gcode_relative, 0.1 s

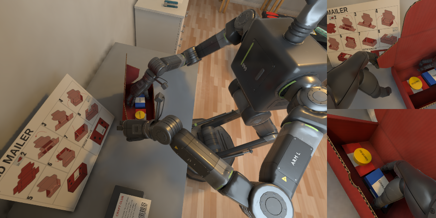R 533 -99 775, 2 0 -100, 91 41 2, 96, tips 14 -9 124, 24 102 126, 6 101 125, -10 40 66, -22 39 59. L 564 113 905, -2 -47 -88, -100 5 -1, 63, tips 15 -9 125, 24 -89 125, 6 -85 125, -10 -40 66, -21 -39 60. Base. Camera 554 431 1503, -17 -54 -83, -98 15 10

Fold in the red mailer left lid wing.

T2 G91 G1 X-9.0 Y-13.6 Z-2.4 A0.0 B-2.6 C1.4 S62.2
T2 M100 (index) -0.1 1.2 -0.1
